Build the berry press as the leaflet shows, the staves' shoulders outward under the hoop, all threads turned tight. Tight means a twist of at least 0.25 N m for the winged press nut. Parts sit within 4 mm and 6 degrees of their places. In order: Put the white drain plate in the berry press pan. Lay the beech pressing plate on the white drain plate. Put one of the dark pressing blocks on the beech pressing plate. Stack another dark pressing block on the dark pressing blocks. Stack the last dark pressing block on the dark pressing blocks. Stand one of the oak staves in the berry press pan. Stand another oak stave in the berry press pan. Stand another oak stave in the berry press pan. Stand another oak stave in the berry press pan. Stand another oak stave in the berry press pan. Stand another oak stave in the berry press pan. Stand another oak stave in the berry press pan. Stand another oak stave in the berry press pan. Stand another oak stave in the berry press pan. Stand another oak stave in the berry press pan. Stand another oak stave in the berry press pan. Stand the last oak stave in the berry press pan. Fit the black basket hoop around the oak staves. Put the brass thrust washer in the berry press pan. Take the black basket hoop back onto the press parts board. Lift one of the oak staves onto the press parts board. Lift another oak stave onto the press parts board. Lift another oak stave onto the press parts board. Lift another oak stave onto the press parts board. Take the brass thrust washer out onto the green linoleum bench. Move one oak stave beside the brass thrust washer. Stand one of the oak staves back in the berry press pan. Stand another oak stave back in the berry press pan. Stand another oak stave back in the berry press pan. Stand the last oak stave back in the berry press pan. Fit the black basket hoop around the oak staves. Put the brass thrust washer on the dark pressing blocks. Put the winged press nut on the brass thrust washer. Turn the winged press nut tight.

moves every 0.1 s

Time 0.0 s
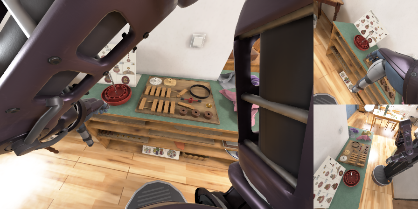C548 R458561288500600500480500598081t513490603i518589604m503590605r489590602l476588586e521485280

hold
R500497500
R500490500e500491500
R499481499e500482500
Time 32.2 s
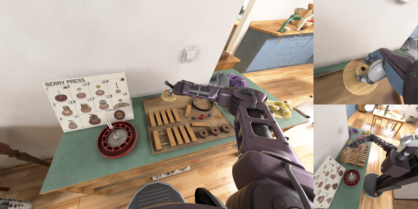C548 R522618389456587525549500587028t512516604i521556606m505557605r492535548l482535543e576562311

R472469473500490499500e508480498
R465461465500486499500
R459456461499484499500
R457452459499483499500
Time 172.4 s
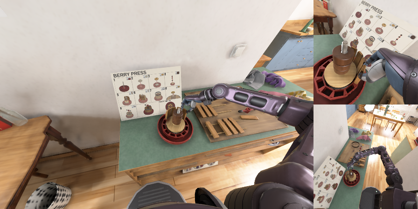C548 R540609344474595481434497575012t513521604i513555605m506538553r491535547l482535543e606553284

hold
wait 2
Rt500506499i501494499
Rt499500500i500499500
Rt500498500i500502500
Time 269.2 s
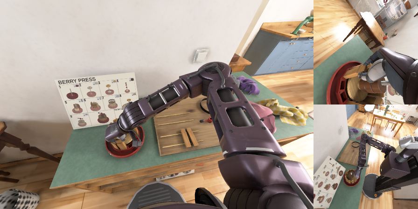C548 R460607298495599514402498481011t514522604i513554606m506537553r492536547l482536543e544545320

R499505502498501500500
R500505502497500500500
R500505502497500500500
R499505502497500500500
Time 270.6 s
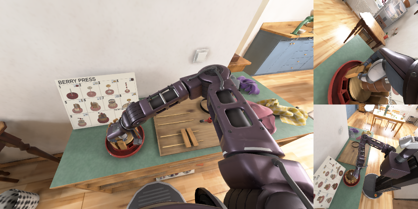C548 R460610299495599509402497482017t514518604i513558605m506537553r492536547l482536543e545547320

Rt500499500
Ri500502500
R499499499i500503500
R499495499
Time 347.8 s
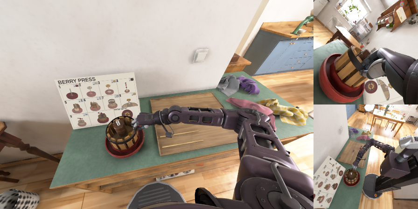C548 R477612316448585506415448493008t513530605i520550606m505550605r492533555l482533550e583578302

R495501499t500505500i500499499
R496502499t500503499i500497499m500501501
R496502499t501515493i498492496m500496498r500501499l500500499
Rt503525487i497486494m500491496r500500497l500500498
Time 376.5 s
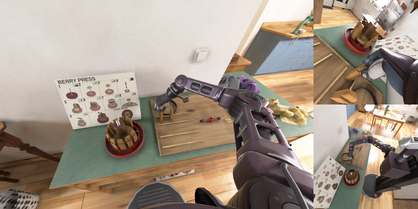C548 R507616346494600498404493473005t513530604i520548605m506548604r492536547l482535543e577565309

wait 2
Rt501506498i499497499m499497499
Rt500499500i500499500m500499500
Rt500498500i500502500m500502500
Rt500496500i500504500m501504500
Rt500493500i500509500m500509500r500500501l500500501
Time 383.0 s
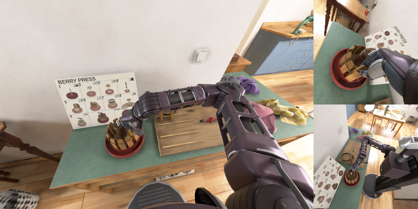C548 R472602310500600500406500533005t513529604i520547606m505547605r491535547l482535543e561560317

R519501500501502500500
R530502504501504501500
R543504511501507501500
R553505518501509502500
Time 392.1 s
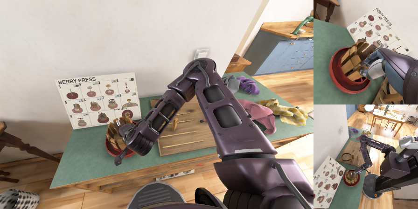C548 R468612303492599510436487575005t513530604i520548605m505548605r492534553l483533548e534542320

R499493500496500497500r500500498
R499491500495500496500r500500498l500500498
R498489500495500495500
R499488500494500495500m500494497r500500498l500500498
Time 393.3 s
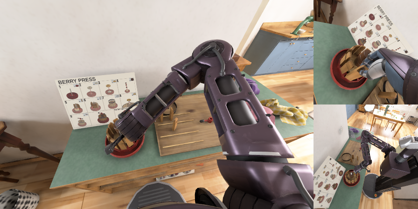C548 R467602303500600500435500576005t513530604i520548605m505548605r492534548l482534544e536530318

hold
R502500497
R506500496
R512501500
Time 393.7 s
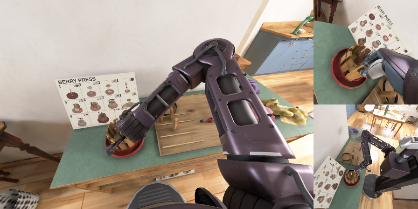C548 R469602302500600500435500576005t513530604i520548605m505548605r492534548l482534544e537530317

R518503507501499500500
R525505521501497501500
R532506533502496501500
R539507542502495501500e561504490
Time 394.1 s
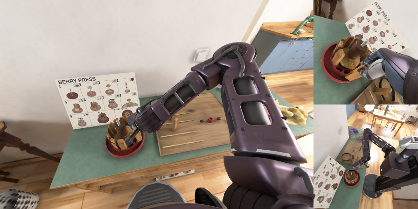C548 R479604311499600502432498573005t513530604i520548605m505548605r492534548l482534544e550532317

R545508543502495501500e564503484
R552508537502494502500e567505477
R555508529502495502500e569516472
R551510520502495501500e564525470
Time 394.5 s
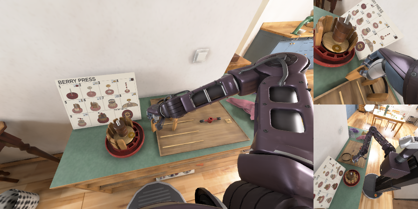C548 R496607324497600504428495569005t513530604i520548605m505548605r492534548l482534544e576534310

R543513513e550529472
R529514508501498500500e534523479
R517514504501499500500e519518487
R506511501
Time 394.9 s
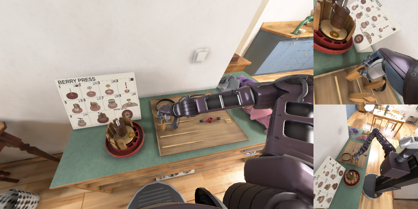C548 R509612329496600505425494566005t513530604i520548605m505548605r492534548l482534544e590544302

R501508500
hold
R499501500
hold
hold
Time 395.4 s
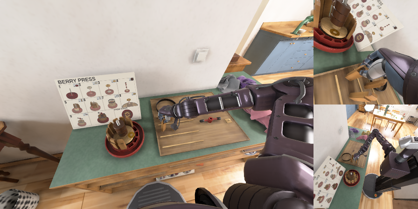C548 R510614329496600505425494566005t513530604i520548605m505548605r492534548l482534544e591545301

hold
R499500498501500500500
R500501498
R500502498501500501500
R500503498
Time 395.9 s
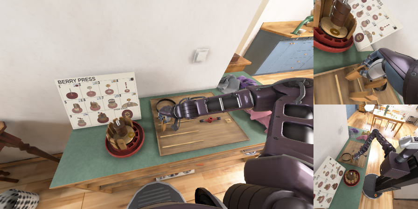C548 R510614329496600506425493566005t513530604i520548605m505548605r492534548l482534544e591546301

R499503499
R499502499
hold
Rt502516494r499501499l500501499
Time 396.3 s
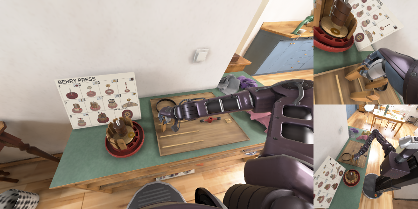C548 R510615328495600506425492566005t513530604i520548605m505548605r492534548l482534544e591547301

hold
hold
R499501500
hold
hold
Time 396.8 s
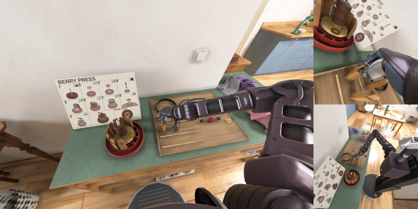C548 R510615329495600506425492566005t513530604i520548605m505548605r491535547l482535543e591547301

R499500499
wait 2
Rt502512496i499495498m499495497r500501500
Rt501504499i500498499m500498499
Rt500499500i500501500m500501500r500499500
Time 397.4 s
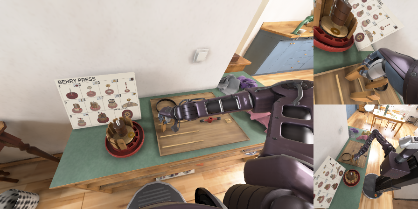C548 R510616328495600506425492566007t513529604i520548605m505548605r491536547l482535543e591547301

Rt500497500i500503500m500503500r500499500
Rt500495500i500505500m500505500
Rt500491500i500509500m500509500r500500503l500499503
Rt500494500i500507500m500507500r500499503
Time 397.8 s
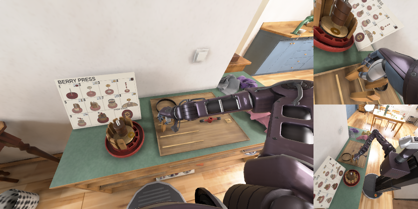C548 R510616328495600506425492566021t513522605i520555605m505555605r491535549l482534544e591547301

Rr500499506l501498505
Rl500500503
Rl500500502
R499499499r500500502l500500501
R499495499r500500502l500500501
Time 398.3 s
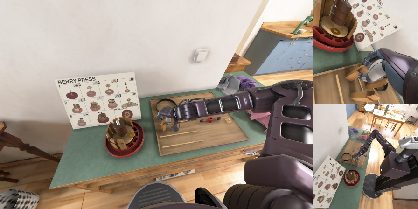C548 R510616328495600506425492566025t513521604i520558605m505558605r491534554l482533548e591547301

R499489499
R499484499l501500501
R499482499
R499483499
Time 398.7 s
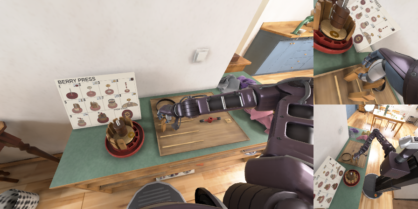C548 R510611328495600506425492566025t513521604i520558605m505558605r491534555l482533549e592544300

R499485499
R499491500l500500501
hold
hold
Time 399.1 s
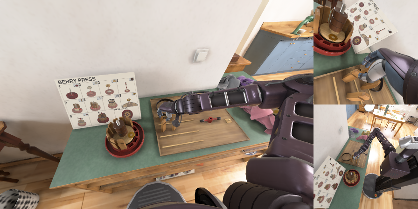C548 R510607328495600506425492566025t513521604i520558605m505558605r491534555l482533550e592542299

hold
Ri500501501m500499500
Rt500493501i499509502m499494497
Rt499482502i497520502m499482481
Rt500475500i495524499m500482469
Rt500476497i495521496m501489467
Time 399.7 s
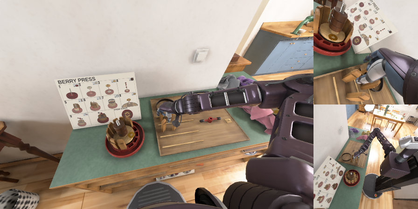C548 R510607328495600506425492566042t512504606i518577607m504540586r491534555l482533550e592542299

Ri495512497m501496477
Rm500499490
Rm500499495
hold
hold
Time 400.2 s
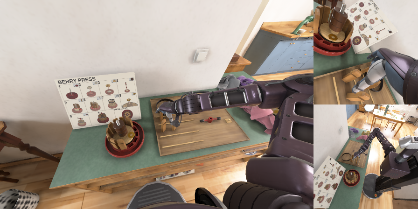C548 R510607328495600506425492566061t512489603i513589604m505537563r491534555l482533550e592542299

R494496497500504500500t501508500i500491499
R487493495499509500500t501514497i500483491
R476488491498517500500t500516490i500484488e473493521
R466484488497524500500t499513487i500490489
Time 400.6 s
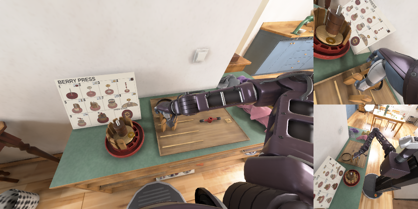C548 R506605327496600505433493574038t513503600i513572597m505537562r491534555l482533550e587541303

R456479484496531501500t500507491i500497495e439484536
R451478482495535502500t500503495i500498498e421472533
R451484481496536503500t500501499i500498499e409461524
R456495482497534502500t500504500i501495499m500500498r500500498l500500499e409462512
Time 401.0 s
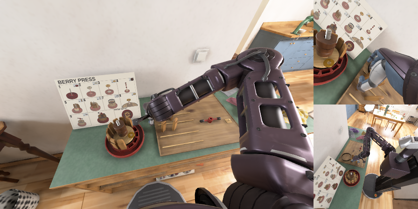C548 R489597320494600501471497596029t513510591i513567591m505537562r491534555l482533550e560531315

R464513483498529502500t500501500i500500501m500499500r501500500l500499500e417476504
R472527485499523502500i500502501m500500501r500500501e428492500
R479537488499516502500m500500501r500500501e440503498
R484540491499510501500e449509496
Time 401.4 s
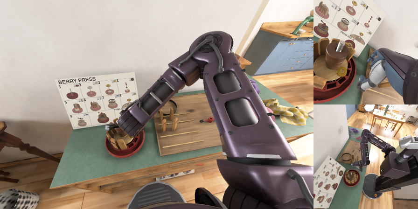C548 R477606315492600501503499600028t513511591i513568592m505536563r492534556l482532550e531526316

R487535495499506501500e465514498
R488527498e476517499
R489520499
R490515500
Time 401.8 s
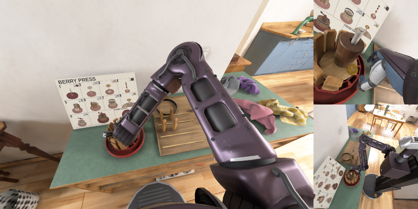C548 R472617314491600501509500600028t513511591i513568592m505536562r492534556l482532550e520532315

R493510500
R495506500
hold
R499501499
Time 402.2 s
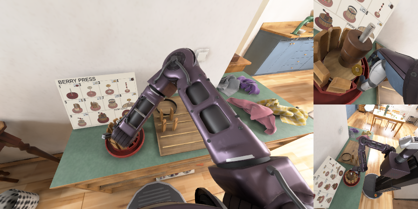C548 R470620314491600501509500600028t513511591i513568592m505536562r492534556l482532550e518535315

hold
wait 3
R497503499501500499500
R494507500e496512501
R492511500500500499500e498521503
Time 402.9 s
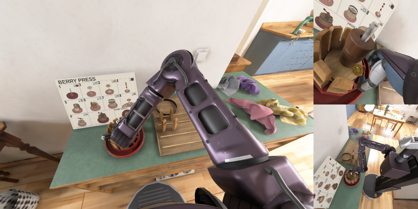C548 R469622314492600501509499600028t513511591i513568592m505536562r492534556l482532550e517536315

R493514500500500499500e498523503
R496512500e498516502
R498509499e497510500
Re499504500
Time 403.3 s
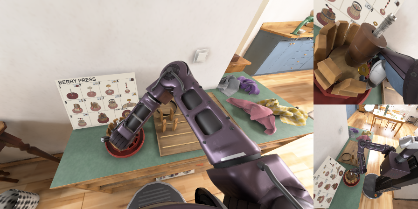C548 R468627314493600501509499600028t513511591i513568592m505536562r492534556l482532550e516543316

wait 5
R500500499
hold
hold
hold
R500500499
R500501499
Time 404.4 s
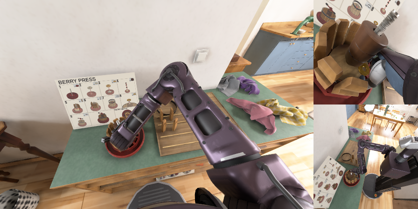C548 R468627314493600501509499600028t513511591i513568592m505536562r492534556l482532550e516544316

hold
R499501499
R499501499
Rt500506500i500495500
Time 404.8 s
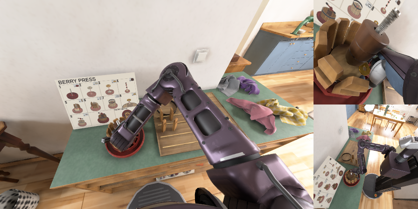C548 R468628314493600501509499600028t513511591i513568592m505536562r492534556l482532550e516544316

hold
Ri501495500
Ri501495500
Rt501501500i501495500
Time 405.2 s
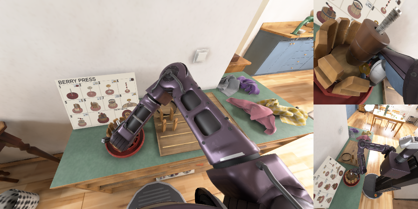C548 R468628314493600501509499600019t513517591i514562592m505536562r492534556l482532550e516544316

Ri500499500
Rt500499499i500498499l500501499
R500501499t499501499i500496498m500500497r500500498l501500498
Rl501500498
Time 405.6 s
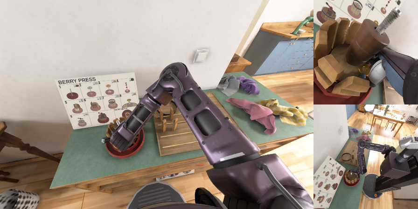C548 R468628314493600501509499600019t513516591i514559591m505536562r492534555l482533549e516544316

Rt500505499i500495499m500500497r500500497l501500498
Ri501495499m500500497l500500498
Rr500500498l500500498
R499501500t501503499m500500497r500500498l500500498
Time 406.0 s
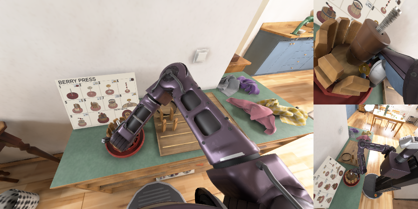C548 R468628314493600501509499600019t513517591i514560591m505537558r492533552l482533547e516545316

Rr500500498
hold
Rm500501498r500501498l500501499
hold
hold
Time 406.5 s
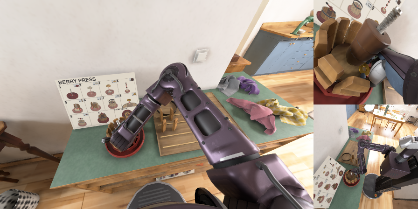C548 R468628314493600501509499600019t514517591i514560591m505537555r492534550l482533545e516545316

R500498499
R501496499
R503493499t499504498r500501499l500501499
R505492499
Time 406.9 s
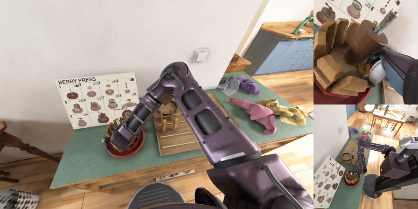C548 R468627314493600501509499600019t514517591i514560592m505538554r492535549l482534544e517544316

R504490499
R502489499e502489499
R500487499e499485497
R499484499t500502499i500496499e498480496
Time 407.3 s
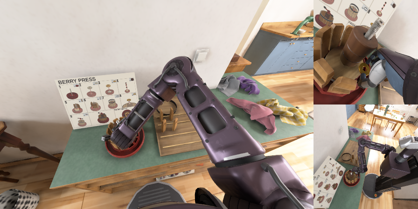C548 R469623314493600501508499600019t513517591i514560592m505538554r492535548l482535544e518539316

R499479499t500501499m500500501r500500501l500499501e500477495
R500476499m500499502e501473494
R500474499500499499500r500500502l500499502e504472494
R500472499500497499500m500500502e504468491
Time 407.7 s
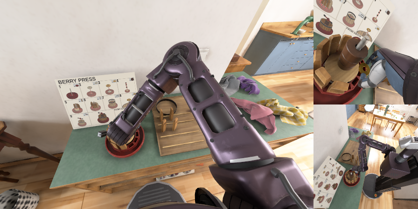C548 R469614314493600501508499600019t513517591i514560592m505537556r492535550l482534545e518529314

R499471499500494500500e506465489
R499470499500493500500e509467489
R499471499500492500500e513473491
R499472500500492500500e516478493
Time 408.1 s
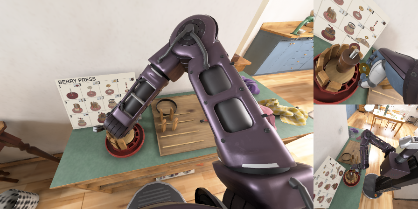C548 R469603314493600501500499600019t513517591i514560592m505537557r492535550l482533546e521517310

R500474500500492500500e516481494
R500477500500493500500
R499481499499495500500
R498485499499496500500
